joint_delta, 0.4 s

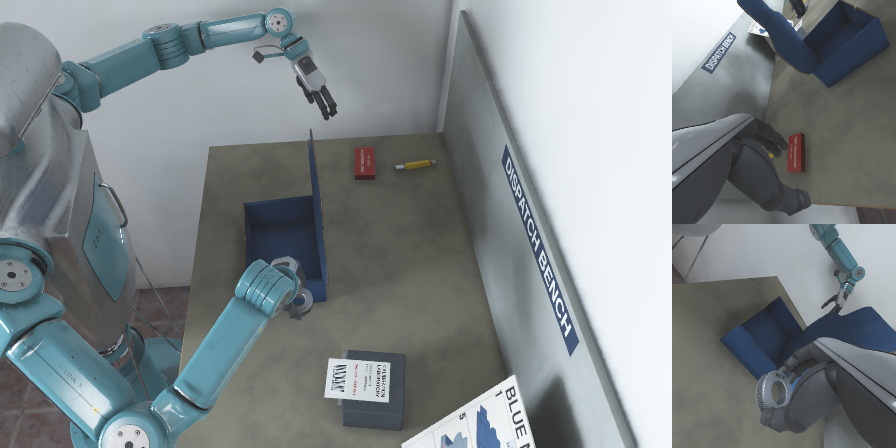R joints 59 47 -37 105 85 -81 -46, 501 -202 144, 24 -3 -97, 8 100 -1, 49, tips 15 15 125, 22 79 125, 4 79 125. L joints 84 50 -64 61 102 -70 -63, 622 358 143, 19 7 -98, -43 90 -2, 62, tips 15 -8 124, 21 -86 126, 4 -85 125. Torso joints 301. Base. Camera 514 -794 1046, 8 64 -76, 99 -16 -3

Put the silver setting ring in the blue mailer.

R504409433595393512659485t505539488i499473494m501484496 L500500500501500500500501t500500500i500500500m500500500 B500500500
